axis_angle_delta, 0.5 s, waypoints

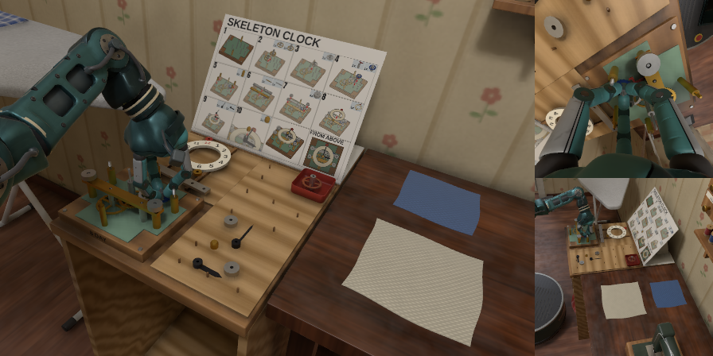R 414 169 821, 0 0 -100, -79 61 0, 7, tips 0 -12 153, 10 6 153, -10 6 152. Base. Camera 169 -356 1263, 56 59 -58, 76 -64 9

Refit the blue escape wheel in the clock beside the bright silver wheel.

position: 0.0 0.0 0.0; rotation: -0.53 -0.05 0.85 0.4; gripper: 1.0; thumb: 0.0 -0.2 0.0; index: 0.1 0.1 0.0; middle: -0.1 0.1 0.0
base: 0.0 0.0 0.0
